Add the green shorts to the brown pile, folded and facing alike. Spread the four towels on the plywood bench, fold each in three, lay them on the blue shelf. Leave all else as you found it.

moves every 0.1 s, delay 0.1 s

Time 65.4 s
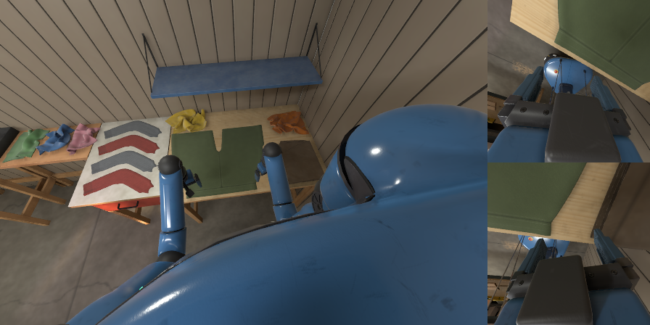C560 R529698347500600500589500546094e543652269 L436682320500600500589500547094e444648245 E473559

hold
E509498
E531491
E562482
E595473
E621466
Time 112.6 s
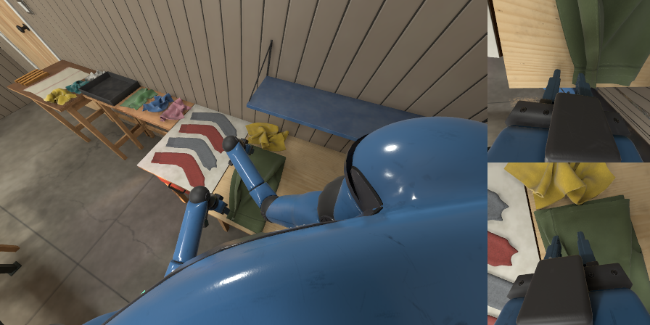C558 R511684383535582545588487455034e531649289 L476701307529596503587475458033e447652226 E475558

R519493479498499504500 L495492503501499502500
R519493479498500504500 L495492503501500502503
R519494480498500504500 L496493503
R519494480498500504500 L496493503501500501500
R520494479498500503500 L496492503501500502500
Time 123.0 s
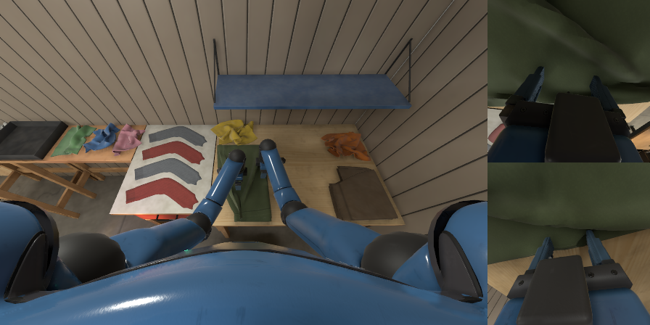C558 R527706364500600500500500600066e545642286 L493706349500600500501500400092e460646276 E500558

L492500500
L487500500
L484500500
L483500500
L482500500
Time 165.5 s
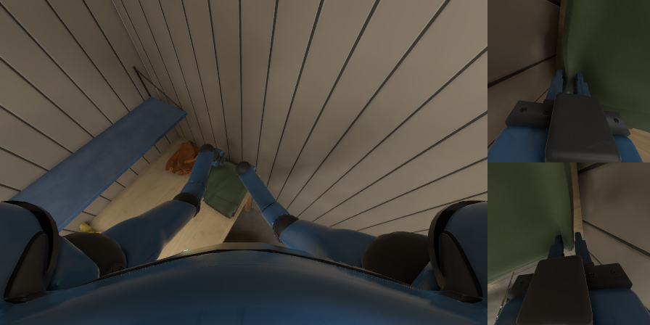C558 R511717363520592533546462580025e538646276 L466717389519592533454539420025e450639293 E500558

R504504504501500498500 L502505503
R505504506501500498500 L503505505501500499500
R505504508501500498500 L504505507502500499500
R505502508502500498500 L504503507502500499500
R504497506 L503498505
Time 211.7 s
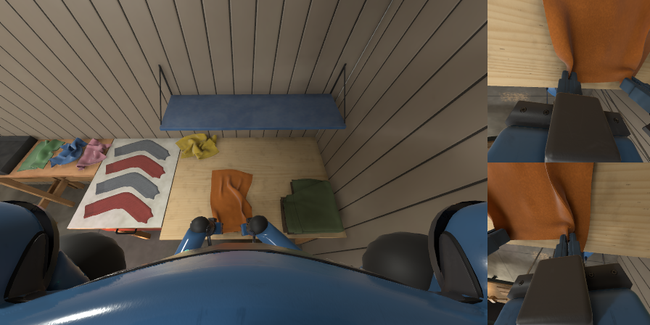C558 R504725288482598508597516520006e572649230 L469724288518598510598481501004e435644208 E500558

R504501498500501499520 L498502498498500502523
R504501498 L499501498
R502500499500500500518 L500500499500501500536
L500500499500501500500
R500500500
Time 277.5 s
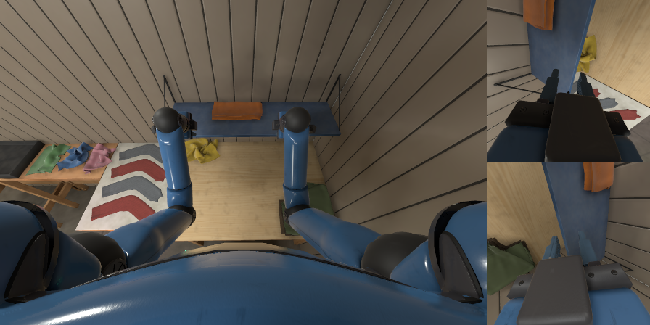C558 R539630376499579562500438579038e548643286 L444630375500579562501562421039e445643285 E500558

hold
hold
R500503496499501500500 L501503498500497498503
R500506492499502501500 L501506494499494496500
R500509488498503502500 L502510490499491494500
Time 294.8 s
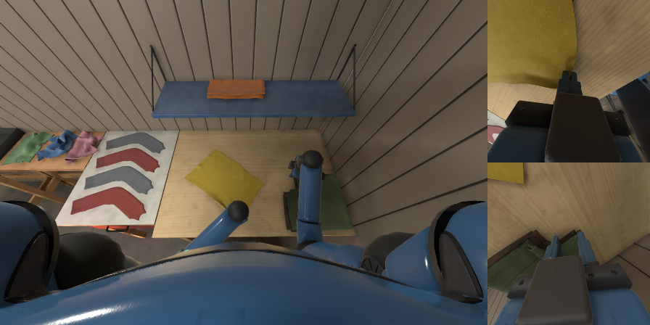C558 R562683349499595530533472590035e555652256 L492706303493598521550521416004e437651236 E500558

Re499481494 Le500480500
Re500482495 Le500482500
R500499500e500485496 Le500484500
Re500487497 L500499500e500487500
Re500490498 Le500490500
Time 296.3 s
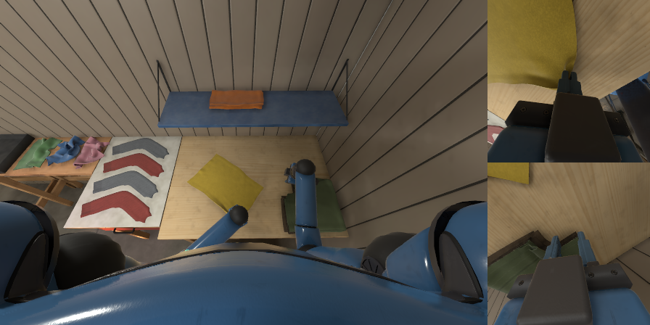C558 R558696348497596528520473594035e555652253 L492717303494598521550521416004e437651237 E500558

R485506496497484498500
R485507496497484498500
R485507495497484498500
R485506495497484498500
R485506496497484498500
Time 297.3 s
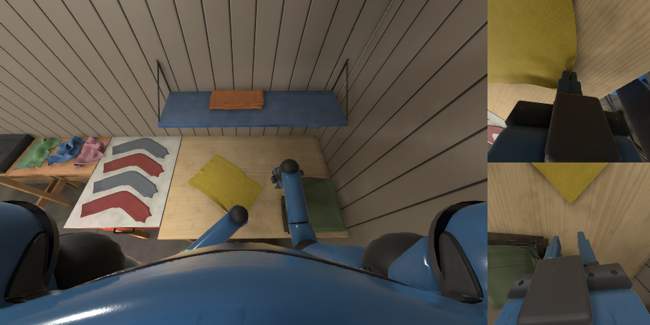C558 R542704344493599513462485591035e553652257 L492717303494598521550521416004e437651237 E500558

R484508496497484498500
R484508496497484498500
R484510497498484498500
R483512498498484499500
R482514500498485499500
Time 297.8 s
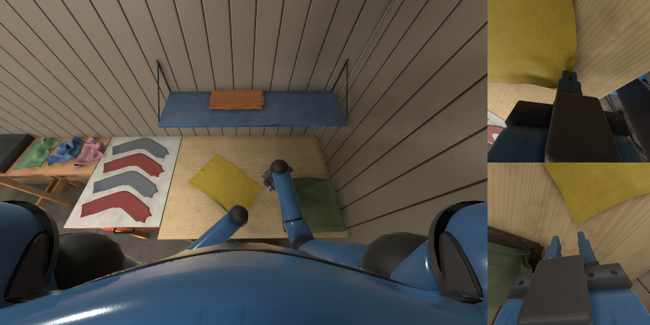C558 R532711342494600505433492574035e552651260 L492717303494598521550522416004e437651237 E500558

R481517502499486499500
R484516503500489499500
R488511503501492500500
R494506502
L500499499
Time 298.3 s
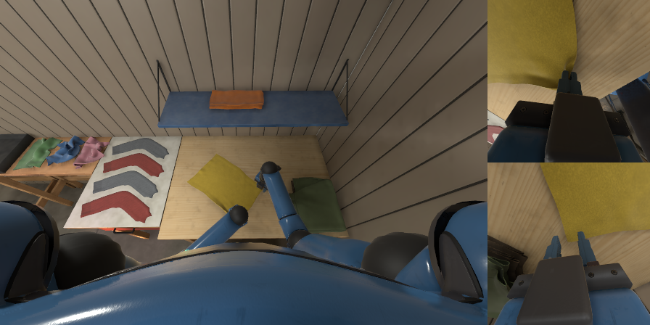C558 R525717343494600504422493562035e550650264 L492717303494598521550521416004e437651237 E500558

R500499500500500500500
hold
R500500500
R500502500
R500505500
R499507500
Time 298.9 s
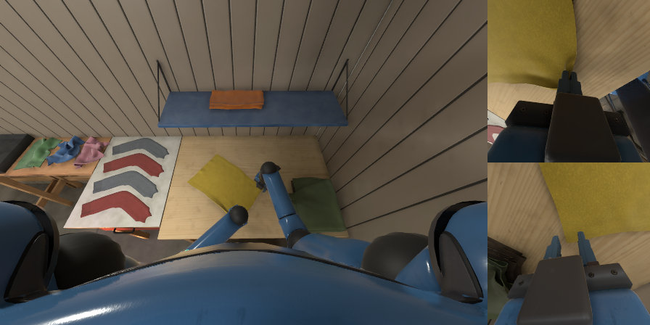C558 R525718343494600504422493562035e549650264 L492717303494598521550521416004e437651236 E500558

R499509500
R499508501
R499506501
hold
R500501499
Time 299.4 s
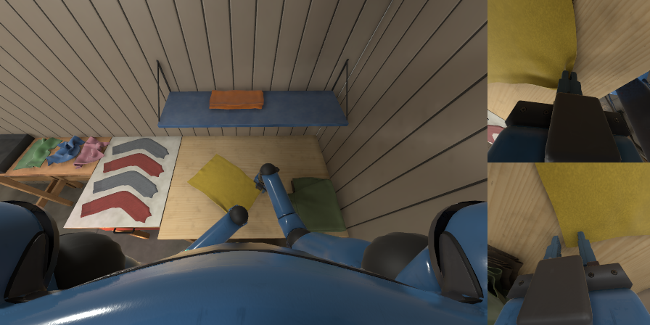C558 R525722344494600504422493562035e549650265 L492717303494598521550521416004e437651237 E500558

R500500499
hold
hold
R500501500
R500502500
hold
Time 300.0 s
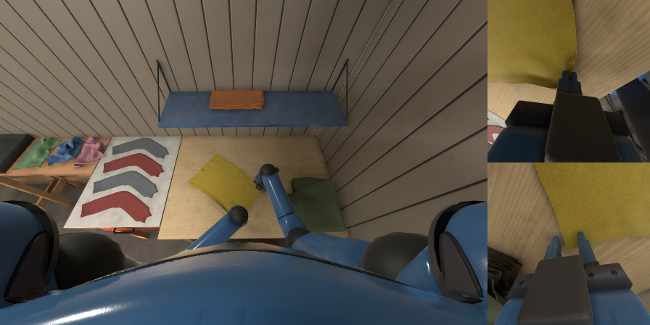C558 R525723344494600504422493562035e549650265 L492717303494598521550521416004e437651237 E500558

R500501500
R500502500
R500502500500500500493
R499502501
R498501502500500500487
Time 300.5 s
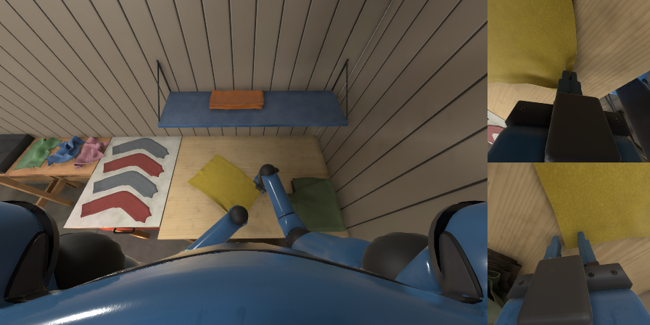C558 R524723344494600504422493562035e549650266 L492717303494598521550522416004e437651237 E500558

R498501502
R498502501500500499493
R498502501
R498503500499500500495
R498502500
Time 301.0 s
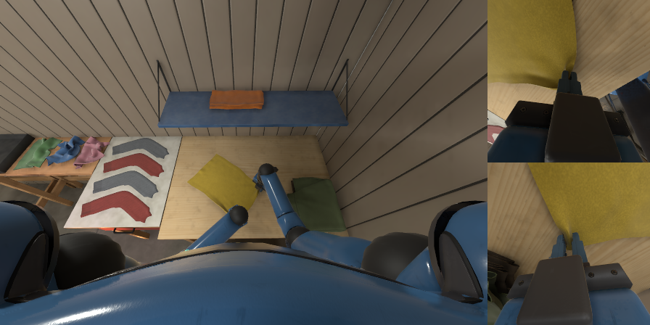C558 R523723345494600505422493562012e548650267 L492717303494598521550522416004e437651237 E500558

R498502500499500500496
R498502501
R498503501
R497502501
R497502501500500500500
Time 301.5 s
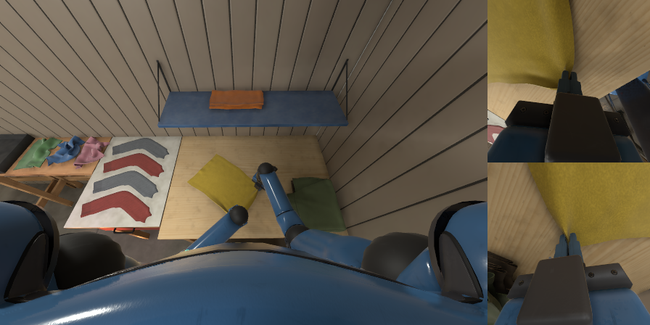C558 R522723346495600504422493562007e548649268 L492717303494598521550522416004e437651237 E500558

hold
R500502500500500500495
R500503500
hold
hold
hold
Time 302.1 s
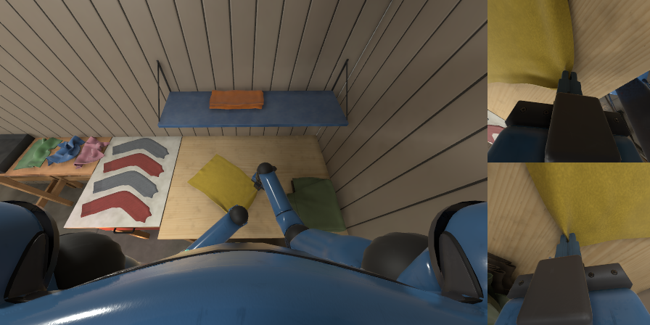C558 R522723346495600505422493562004e548649268 L492717303494598521550522416004e437651237 E500558

hold
hold
R499494501500501501500 L497493504499500501500
R498485503502502502500 L494486507499500502500
R497473505503502504500 L491478511498501504500
R496465506504503505500 L489472513498501505500
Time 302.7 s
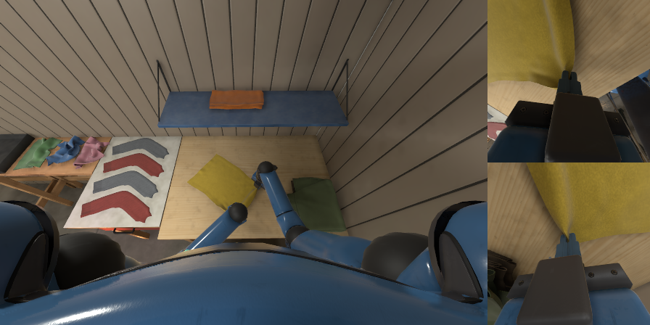C558 R521716347491599508424489564004e548650266 L489711305491598520549522416004e438652237 E500558

R495461507505504505500 L488469515499502505500
R495461508505505505500 L487469517500503506500
R496463509505506506500 L487468519501504506500
R496464509506506506500 L486468520502505506500
R497465509506507505500 L487469521504506505500
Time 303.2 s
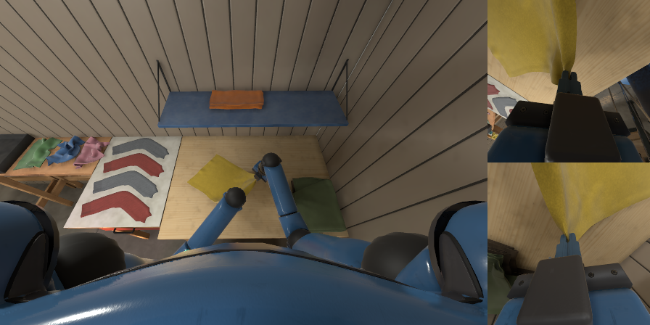C558 R518693352482596520433473569004e549650264 L481692317482596522540527413004e443652241 E500558

R497466509506508505500 L488468522505507505500
R497467509507508505500 L488468522506508506500
R497468509507509505500 L488469522506508506500
R497468510507509505500 L488469523507509505500
R498468510507509505500 L488469524507509505500
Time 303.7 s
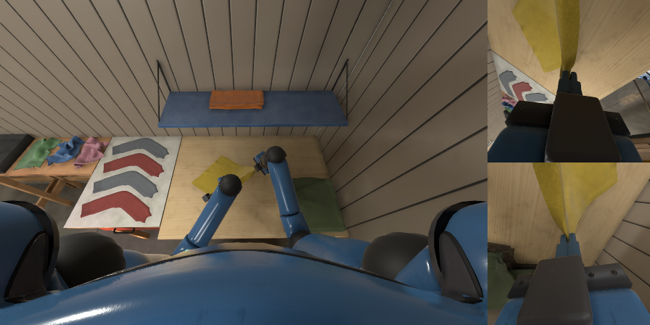C558 R517677357478591534447460574004e549650264 L475676328478591534525539411004e447652246 E500558

R498469510507510505500 L489469524507510505500
R499470509507511505500 L490469524507510505500
R500470508508511504500 L491470525508510504500
R501471507508511504500 L493471525508511504500
R502473507507511503500 L495472524508511504500
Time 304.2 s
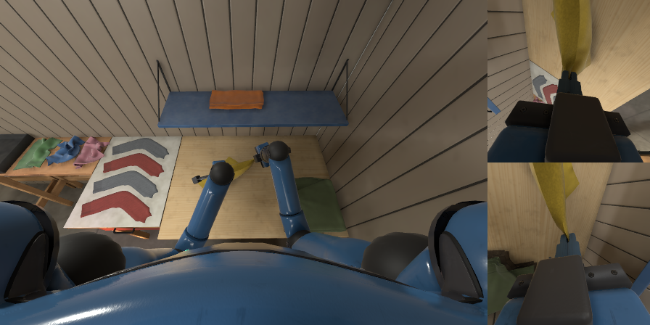C558 R517659362480583552468444577004e549650265 L470658343480583552502553415004e450652252 E500558

R503475506507511503500 L496475524507511503500
R504477505507511503500 L498476524507511503500
R506479504506512502500 L500478524507512502500
R507480502506512502500 L502480523507512502500
R507483500506511501500 L502484520506511501500
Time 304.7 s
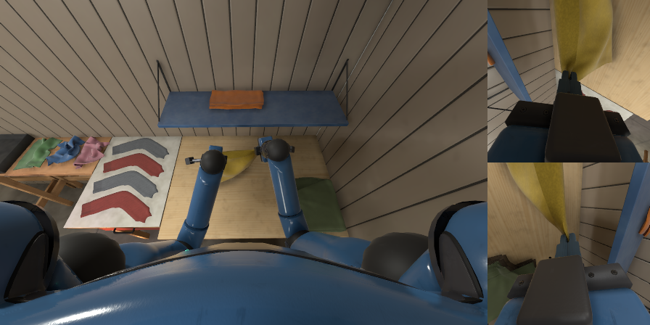C558 R519648364488576564485435575004e548650265 L469647355488576564484562423004e452651258 E500558

R504490500504507500500 L502490511504507501500
R501497500
hold
L500500500
hold
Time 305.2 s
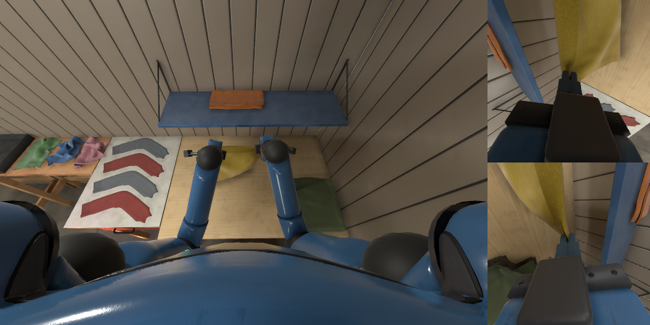C558 R520645364492574567490433573004e547650265 L469645358491574567479564427004e452651260 E500558

R500499499500501501500 L500500500500501500500
R503497496501505501500 L502497503501505500500
R507495490503509501500 L504495507502509501500
R507503481500509501500 L504503497500508501500
R505515473496505500500 L504516481497505500500
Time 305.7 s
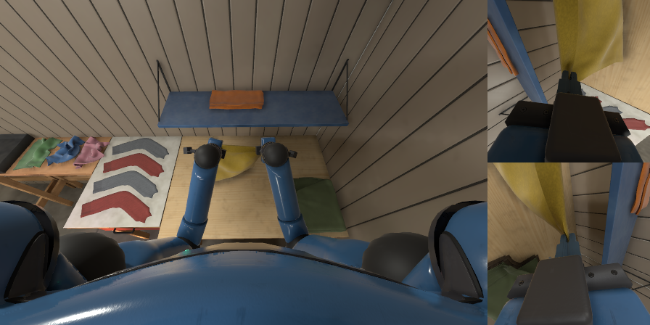C558 R523645359498573568498432573004e548651260 L471645358497573568471565429004e452651259 E500558

R504524470494502500500 L503524472495503500500
R502528470493501500500 L502527471493501500500
R501530472493500500500 L501530472493500500500
R501531473493500500500 L501531473493500500500
R501531474492500500500 L500531474492500500500
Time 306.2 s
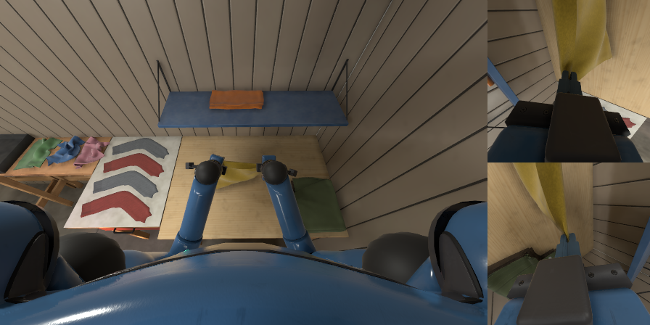C558 R524661344499581559499441581004e554652246 L472660343499581559470556423004e446652244 E500558

R500531474492500500500 L500531474492500500500
R500531474492500500500 L500532474492500500500
R501531474493500500500 L500531474493500500500
R501532474493500500500 L500531474493500500500
R500531474493500500500 L501531474493501500500
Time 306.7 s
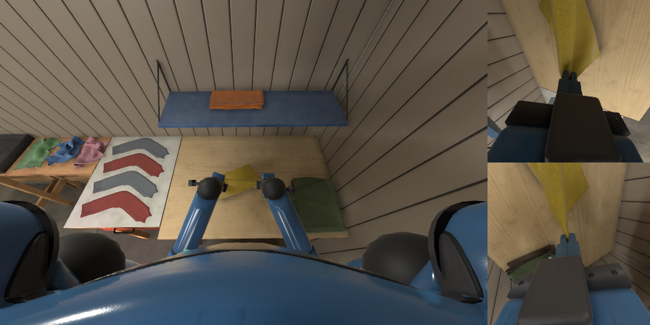C558 R524680328499589546499454589004e560651235 L472679328499589546470544415004e441651233 E500558

R500531474492500500500 L500531474492500500500
R500531475492500500500 L500531474492500500500
R500531475493500500500 L500531475493500500500
R500530474493500500500 L500531475494500500500
R500531474493500501500 L500530474494500500500
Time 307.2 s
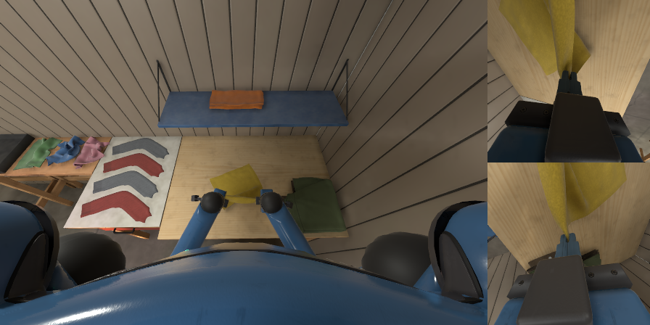C558 R524695315500594535499465594004e566649227 L472695315499593536470534411004e435649224 E500558

R501531474493500501500 L500530474493500500500
R501530474494500500500 L500530474493500499500
R500530473494500500500 L500530473494500499500
R500529473494500500500 L500529472495500500500
R500527472495500500500 L500528472495500500500
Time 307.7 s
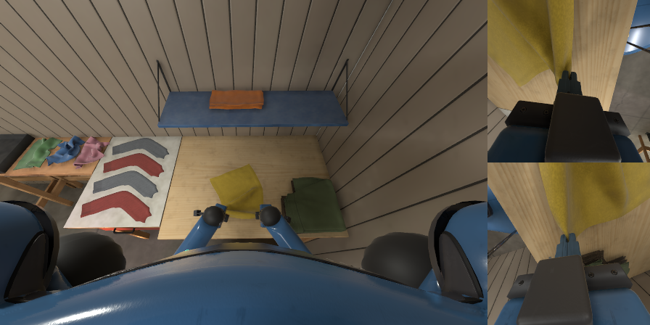C558 R525713300500597524499476597004e572647222 L472712300499597525471524407004e429647219 E500558

R500521476496500500500 L501522477496501500500
R501516481 L500515482
R500508490 L500508489498500500500
R500503496
R500500499499500500500
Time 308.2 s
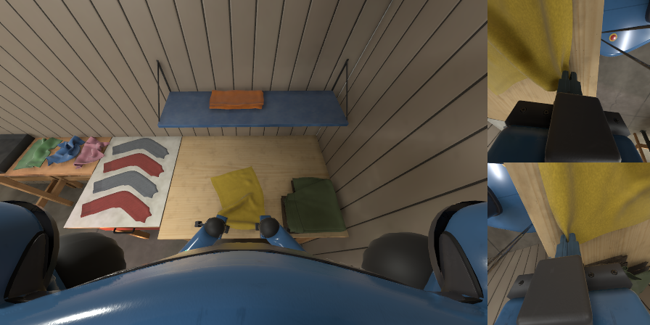C558 R525720292500598521499479598004e576646221 L472719292499598521470519407004e425645218 E500558

hold
hold
R500500501499499500500 L500500499
R500500501498499500500 L499501498499500500500
R500501500498500500500 L499503496
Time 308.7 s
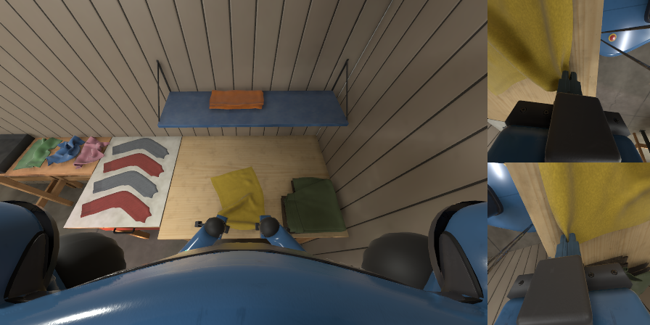C558 R525720292500598520498480598004e575646221 L472719292500598520470519406004e425645218 E500558

R500502500498500500500 L499504495498500500500
R500502501497500500500 L499503495498500500500
L499503496498499500500
R500500500499500500500
L499502499499500500500
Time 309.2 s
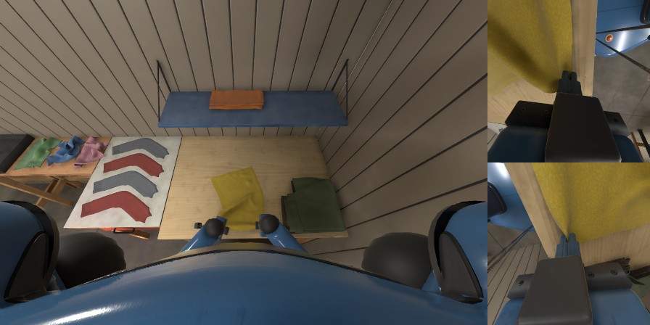C558 R525721293499599517499483599004e574647222 L472721290500598518471517406004e425645217 E500558

hold
hold
hold
L500500500500500500500
hold
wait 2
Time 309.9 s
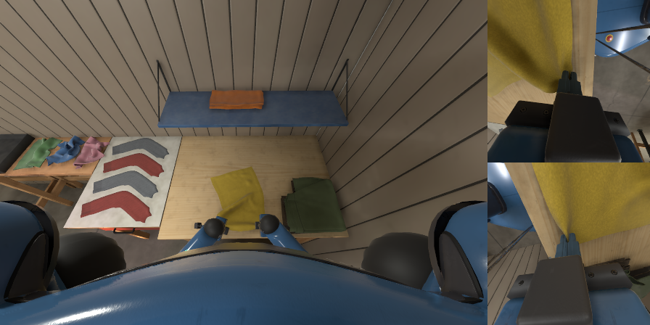C558 R525721293499599517499483599004e574647222 L472720290500598518471517406004e425645217 E500558

hold
L500500500
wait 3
R500500500500500500510 L499501499499500500510
R500500500500500500516 L499502498499500500516
R500500499
R500500499500500500526 L499502499499500501526
hold
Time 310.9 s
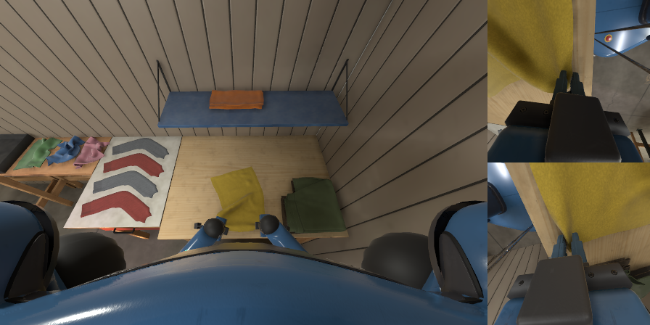C558 R525721292499599517498483599029e574647221 L472721289499599517471516406026e425645217 E500558

L500500500
hold
hold
R500500495497500500500 L498501495497499499500
R500501489494500499500 L497501489493497499500
R500502481492500499500 L495500480492494499500
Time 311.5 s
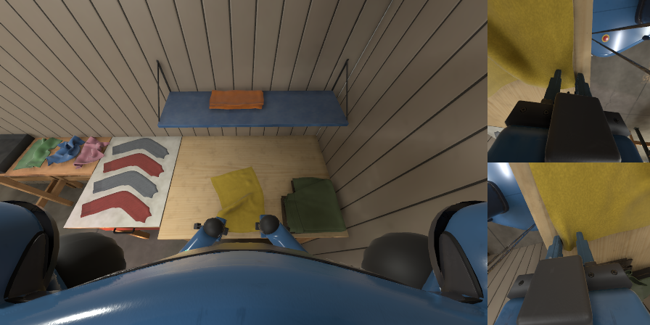C558 R525721290500599513498487599030e574647222 L471722287500599512473511404030e426645216 E500558

R500499475492500500500 L493498475493491499500
R500487482496499500500 L492487482496489499500
R499477495499498500500 L493476495499490499500
R497479512499497500500 L495479510499492499500
R495486526499496500500 L496487522499493500500
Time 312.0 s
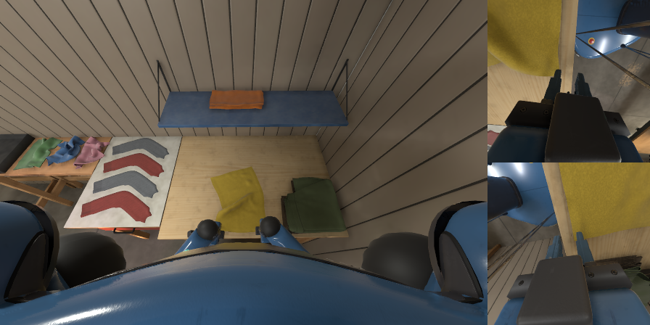C558 R524713287500600505495495600030e575646222 L467713283501600505492505400030e426643212 E500558

R495491533500497500500 L496491529500494500500
R495494534500497499500 L495493530500494500500
R495495534500497499500 L495496528500495500500
R495496533500497500500 L496497527500495500500
R495497533500497500500 L496497527500495500500
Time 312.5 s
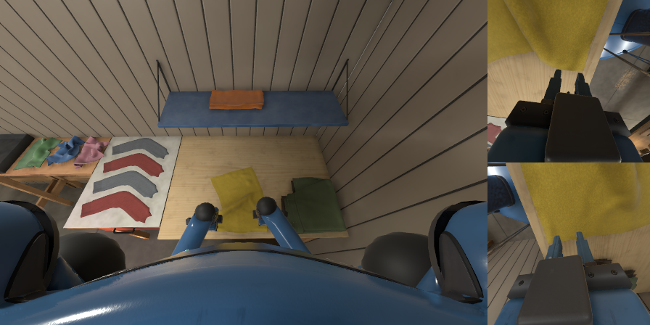C558 R521710303500600505489495599030e563651232 L465711297501600505501505400030e437648219 E500558

R495497533501497499500 L496497528500495500500
R495498534501497499500 L496498529501496500500
R495498534500497500500 L496498529501496501500
R495498534500497500500 L496498528500495501500
R495499533500497500500 L496498528500495500500
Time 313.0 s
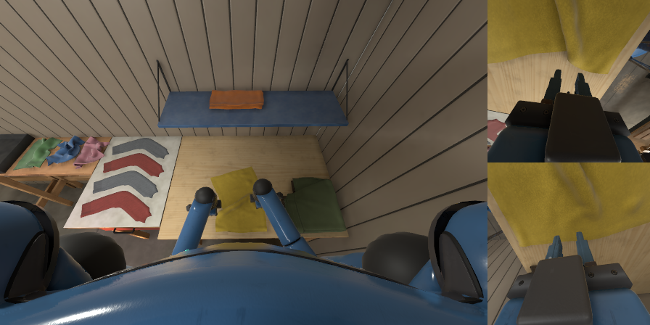C558 R518709322500600505484495599030e554652247 L463709313500600505510505401030e443651232 E500558

R495499533500497500500 L496499528500495499500
R495498533500497500500 L496499528500496500500
R495499533501497500500 L496499528500496500500
R495499534501497500500 L496499528500495500500
R494500534500497499500 L496500528500495500500
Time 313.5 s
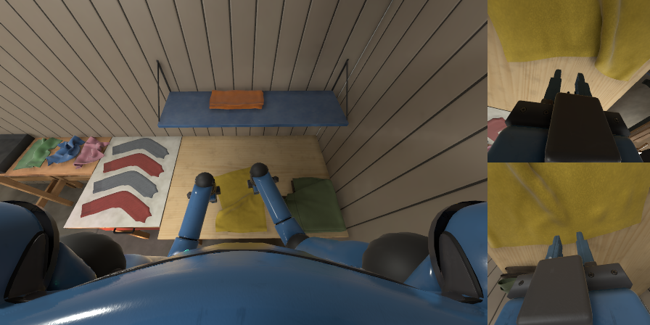C558 R516709341500600505478495597030e547650264 L460709328500600505519504402030e447652247 E500558

R494500533500498499500 L496500528500496500500
R495500533500497500500 L496501529500496500500
R495501533500497500497 L496501529500495500497
R495502533499497500500 L496502529499495500500
R495504533499497500500 L496504529499496500500
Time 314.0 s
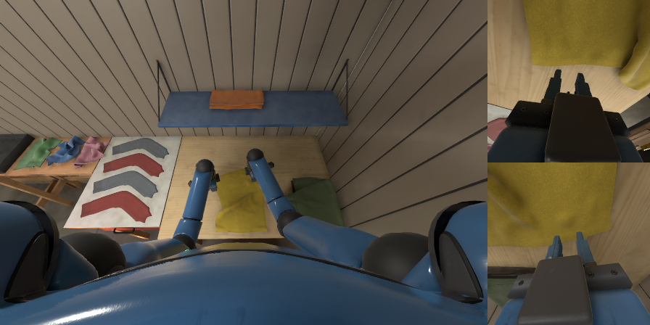C558 R512710360500600504472497596030e540643283 L458710344500600503528503404027e449651263 E500558

R495507532499497500500 L496507530499495500500
R495509530498497500497 L496509529498495500497
R495507524498498500500 L497508524498496500500
R496505517499499500500 L498505517499498500500
R499503508 L499502508500499500500
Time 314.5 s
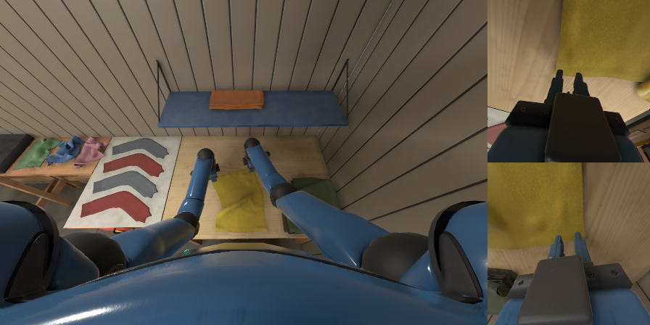C558 R510715374501600500468500595024e535630302 L456715358500600500535500406024e449646278 E500558

L500500502
hold
hold
hold
hold
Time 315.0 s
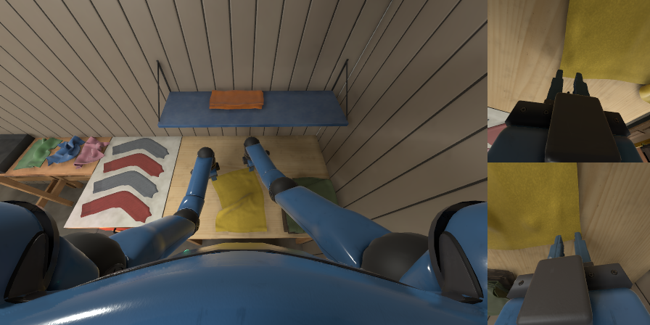C558 R510714375500600500468500595024e534629303 L456714359500600500535500406024e449646280 E500558

L500499500
R500499500e501506498 Le500504500
Re501512496 Le500509499
R500499499e502517495 Le500513499
Re502520495 Le500516499
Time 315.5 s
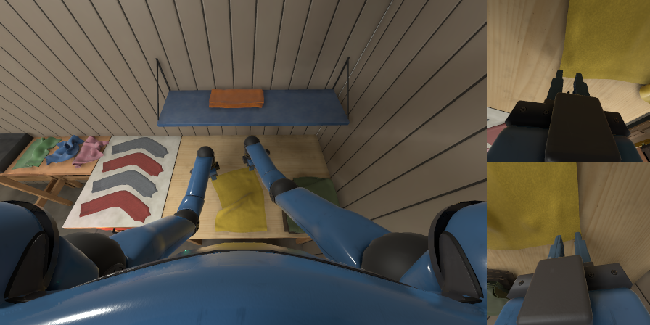C558 R510711375500600501468500595024e535631302 L456711359500600500535500406024e449646279 E500558

Re502522495 Le500518500
Re501522496 Le500519500
Re501521497 Le500519501
Re501520498 Le500518501
Re501517499 Le500515502
